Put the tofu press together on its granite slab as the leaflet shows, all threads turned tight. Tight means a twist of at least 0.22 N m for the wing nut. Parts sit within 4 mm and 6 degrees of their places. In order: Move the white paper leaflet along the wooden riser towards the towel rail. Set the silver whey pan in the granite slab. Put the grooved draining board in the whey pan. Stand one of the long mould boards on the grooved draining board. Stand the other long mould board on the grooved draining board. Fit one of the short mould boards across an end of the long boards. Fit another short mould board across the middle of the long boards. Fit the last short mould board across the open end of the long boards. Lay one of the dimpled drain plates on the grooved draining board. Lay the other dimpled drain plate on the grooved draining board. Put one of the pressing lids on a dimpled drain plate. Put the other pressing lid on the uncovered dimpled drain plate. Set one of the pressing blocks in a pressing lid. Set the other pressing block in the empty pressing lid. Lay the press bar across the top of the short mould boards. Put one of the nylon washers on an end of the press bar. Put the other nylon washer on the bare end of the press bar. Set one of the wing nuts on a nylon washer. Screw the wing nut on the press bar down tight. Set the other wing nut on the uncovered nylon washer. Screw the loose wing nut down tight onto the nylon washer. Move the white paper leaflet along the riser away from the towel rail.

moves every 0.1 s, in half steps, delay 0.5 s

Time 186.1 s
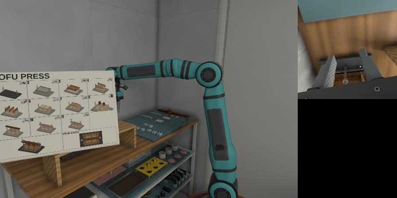C513 R453585544499600499580500440051

R606518598500530500500
R606520598500530500500
R606520598501530498500
R606518599503528500500
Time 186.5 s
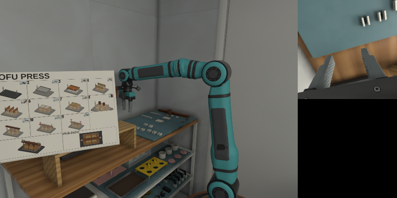C513 R470589561500600499569500427051

R605516599503528499500
R604516598503528499500
R604516598501528498500
R603516598501528498500
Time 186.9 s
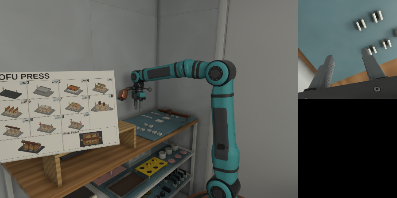C513 R488593578499600499555500416051

R605516599501528498500
R605516600501528498500
R605514600503528499500
R603514600502528499500
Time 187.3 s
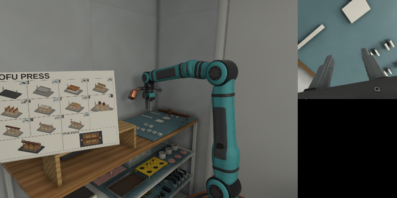C513 R506596594499600500540500408051

R602514601502528499500
R601514601500524498500
R596512595500516500500
R568508567
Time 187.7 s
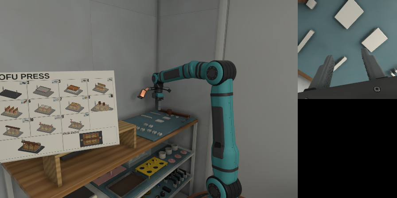C513 R523599611499600499525500403051

hold
R507498509502500498500
hold
hold
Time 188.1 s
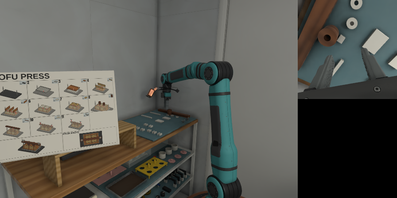C513 R541602628500600499510499401051

R500498498
hold
R498496496
hold
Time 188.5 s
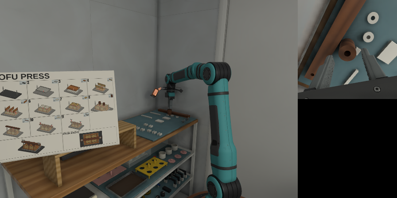C513 R545602633500600500509500400051

hold
R498498496
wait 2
R500516498
R498534498
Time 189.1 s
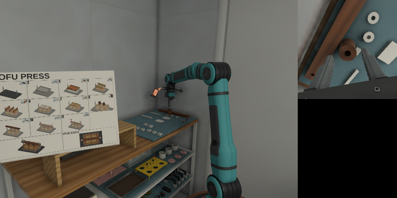C513 R545602633500600500509500400051

R498544498
R498538498
R500526498
R500518498
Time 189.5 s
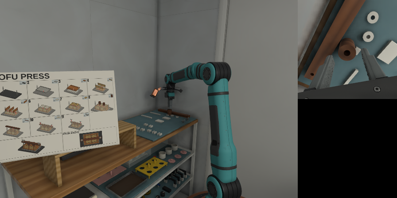C513 R545603633500600500509500400051

hold
R500502498
hold
R500498498500500500460
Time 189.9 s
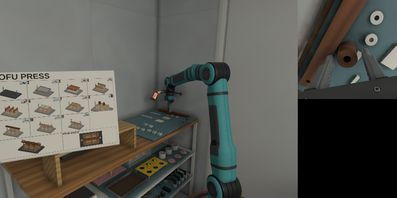C513 R545609633500600500509500400051

R500498498500500500460
R500498498500500500460
R500496498500500500490
R500496498500500500490
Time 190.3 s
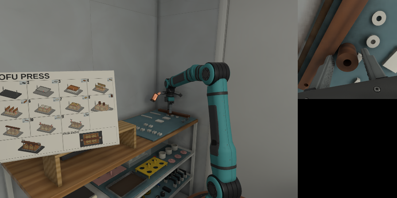C513 R545611633500600500509500400051

R500496498500500500490
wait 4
R498484496
R495470491
R469456469
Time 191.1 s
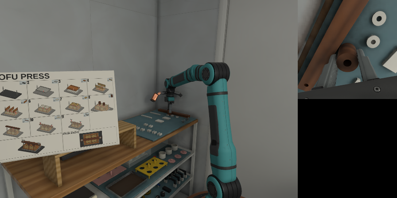C513 R545611633500600500509500400035

R439450442
R415452416
R409458403
R409466397
R411470395
R413474392
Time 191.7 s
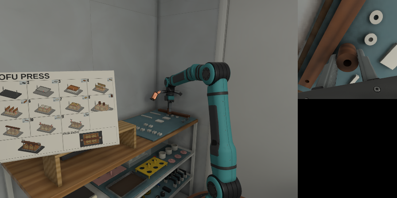C513 R544608632500600500509500400035

R415476392
R416478390
R416480390
R416482390
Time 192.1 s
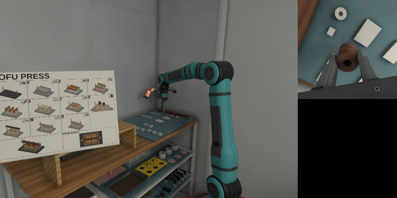C513 R527600615500600500509500400035

R416482390
R416482390
R416484390
R416484390
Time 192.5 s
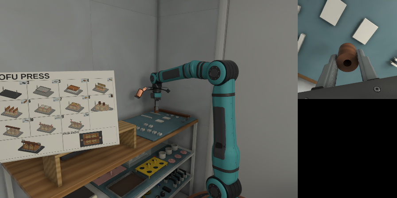C513 R513597597500600500509500400035

R416486390
R413488392
R413488394
R411490395
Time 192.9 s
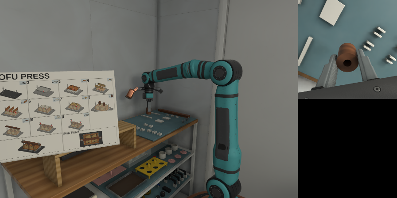C513 R498594578500600500509500400035

R411490395
R407490395
R407490397
R405492401
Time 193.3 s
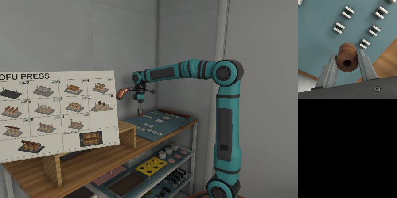C513 R484592560500600500509500400035

R402492405
R398492406
R394492410
R391494414
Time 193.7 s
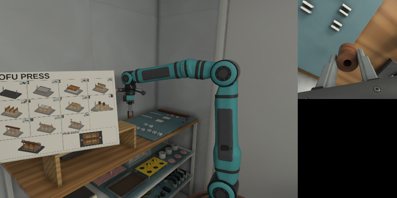C513 R468590543500600500509500400035

R389494420
R384494427
R381496437
R380498449
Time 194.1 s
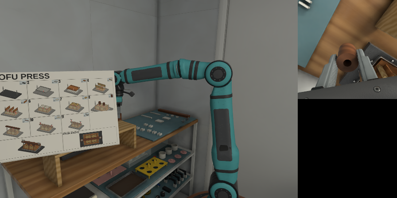C513 R451589526500600500509500400035

R387500463
R422500479
R461498490
R492496497
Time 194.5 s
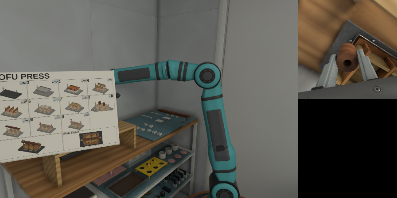C513 R432588513500600500509500400035

hold
hold
hold
hold
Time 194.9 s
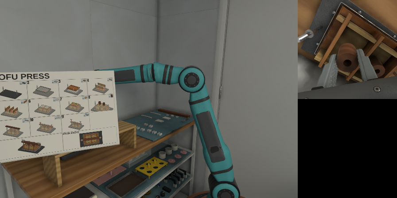C513 R414589507501600500509500400035

R504496502
R506496503
hold
hold
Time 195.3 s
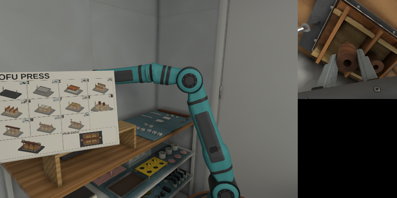C513 R414589507500600500509500400035

hold
R502504500
R502510500
R504514498
R504512498
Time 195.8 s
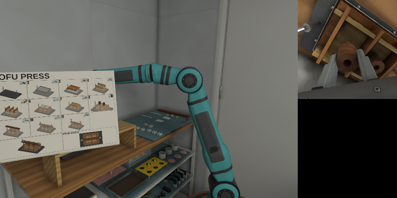C513 R414589507500600500509500400035

R504510498
R502512500
R502518500
R502526500
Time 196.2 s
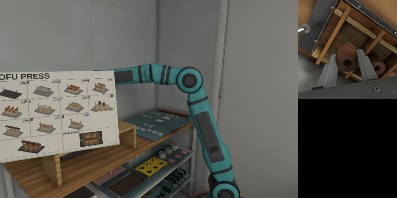C513 R414591507500600500509500400035

R502530500
R504530500
R502524500
R502516500
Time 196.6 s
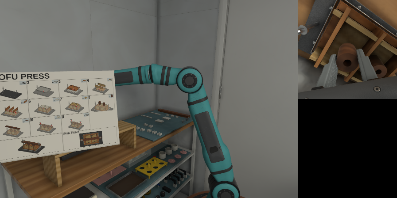C513 R414593507500600500509500400035

R502508500
hold
hold
R504498500500500500510
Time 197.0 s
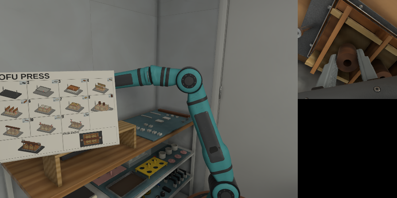C513 R414599507500600500509500400035

R504498500500500500509
hold
R502496498
R502478498
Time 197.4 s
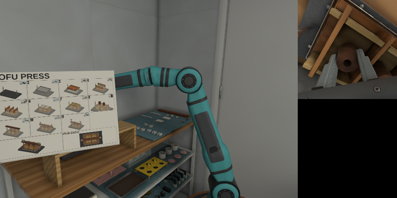C513 R414600507500600500509500400035

R502446498
R518414506
R543398514
R576408529502504500500
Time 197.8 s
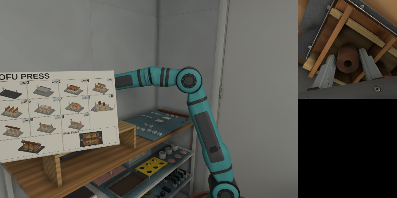C513 R414600507500600500509500400044

R602430546504508500500
R617454563504514500500
R621474573504516500500
R620488581504518500500
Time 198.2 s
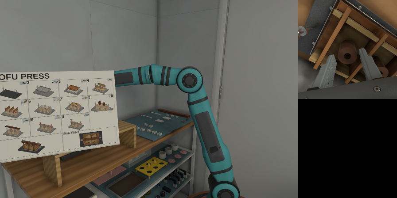C513 R416589508500600500509500400044

R618496584506518500500
R615500589506518498500
R612504592506518498500
R609506595506518498500
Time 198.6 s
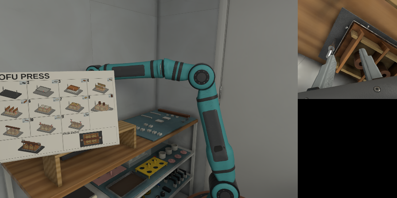C513 R434580517499600502503502400044

R608510598508518499500
R607512599508520499500
R606512599508520499500
R603514601506518499503
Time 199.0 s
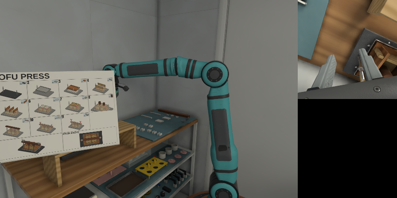C513 R453580531500600504492504400044

R603516602506518499500
R601518605506518499500
R600518605507518496500
R600516605507518496500
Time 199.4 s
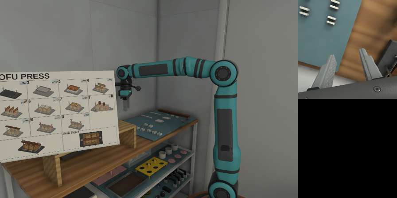C513 R471582548501600508481508402044

R597518606507518496500
R597518607506518498500
R595520608506518498500
R595520609506518498500
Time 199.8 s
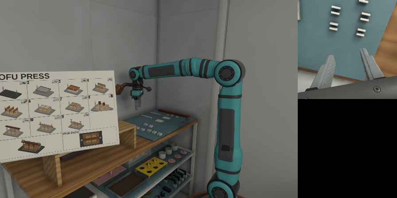C513 R488585565503599510471510405047

R595520609507520497500
R594520609507520497500
R595518609507518496500
R593518609505518497500
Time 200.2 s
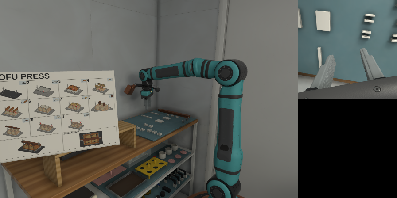C513 R504589583505599512461513409047

R593518610505518497500
R594518609507518496500
R595518610507518496500
R598516605505516494500
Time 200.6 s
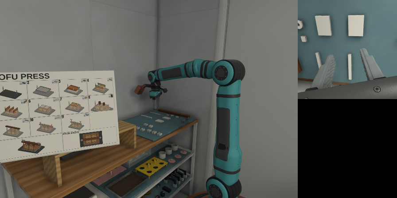C513 R520592602508599515451517415047

R601512602504514495500
R585508581503510498500
R553504550503506498500
hold
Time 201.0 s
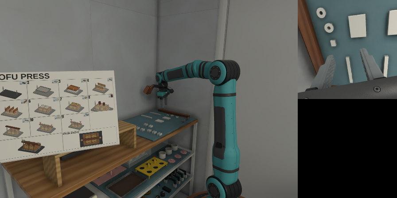C513 R536596620511598516442520421047

R503498503
hold
hold
hold
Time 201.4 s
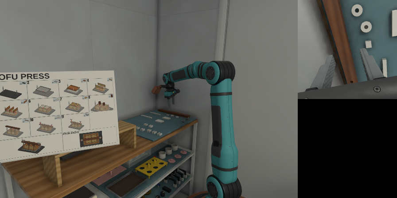C513 R551598635514598517437521425047

hold
R497498497
R496496495
hold
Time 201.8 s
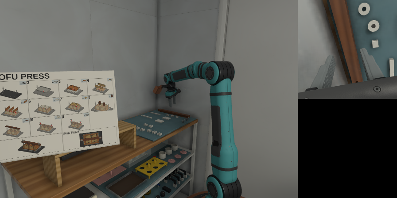C513 R551598635515597517437523426047

hold
R500498497
hold
R502502499
R504522502
R506546508
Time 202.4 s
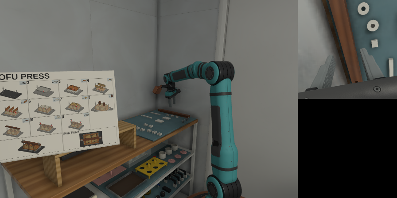C513 R551598635515597517437523426047

R509566511
R510570512
R509560508
R508544506
R504528502
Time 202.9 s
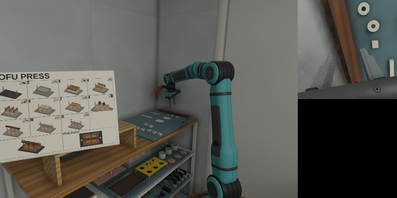C513 R551600635515597517437523425047

R503518500
hold
hold
hold
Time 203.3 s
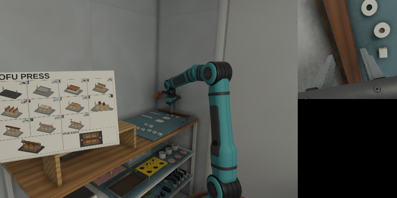C513 R553612638515597517437523426047

R499498498500500500460
R499498498500500500460
R499498498500500500460
R500498497500500500490
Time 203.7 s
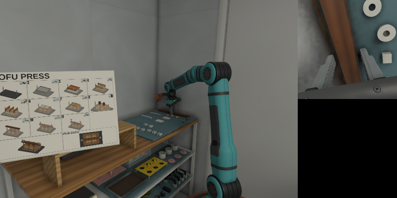C513 R553615638515597517437523426047

R500498497500500500490
R500498497500500500490
hold
hold
